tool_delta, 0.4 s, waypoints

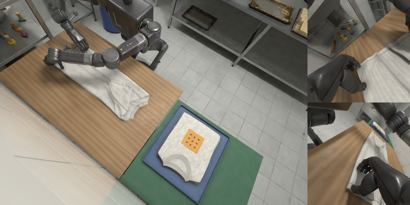R -418 917 848, 3 100 -1, 81 -3 -58, 51, tips 15 14 124, 21 80 125, 4 80 125, -12 81 122, -27 83 109. L -546 916 664, -3 100 2, 81 4 -58, 52, tips 15 -13 124, 21 -80 126, 4 -80 125, -12 -81 122, -28 -83 109. Base. Camera 945, 10 91 41, 99 -11 0

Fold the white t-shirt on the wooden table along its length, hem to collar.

R499500507500500500501t500499500i500500500m500500500r500500500l500500500 L499500507500500500499t500500500i500500500m500500501r500500500l500500500 B500500500
